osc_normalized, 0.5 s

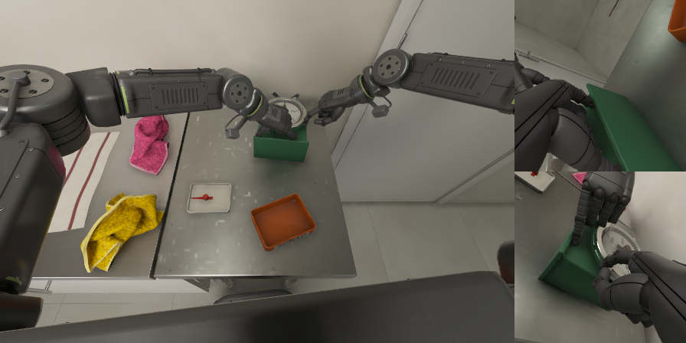R 538 -242 96, 0 0 -100, 42 91 0, 0, tips 28 65 79, 26 92 100, 4 34 54, -8 31 50, -19 31 46. L 518 -106 87, 28 -8 -96, 26 97 -1, 62, tips 11 11 103, 11 -90 103, 5 -36 63, -8 -34 56, -18 -33 50. Base. Head -6 57. Camera 121 -9 547, 54 -6 -84, -11 -99 0

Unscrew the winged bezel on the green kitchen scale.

[0.000, 0.000, 0.000, 0.000, 0.000, 0.000, 1.00, 0.000, 0.000, 0.000, -0.031, -0.016, 0.012, 0.000, 0.000, 0.000, 0.000, 0.000, 0.000, 0.000, 0.000, 0.000, 0.000, 0.000, 0.000, 0.000, 0.000, 0.000, -0.16, 0.006, -0.002, -0.002, 0.006, 0.005, 0.002, 0.000, 0.000, 0.000, 0.000, 0.000, 0.000, 0.000, 0.000, 0.000, 0.000, 0.000, 0.000, 0.000, 0.000]
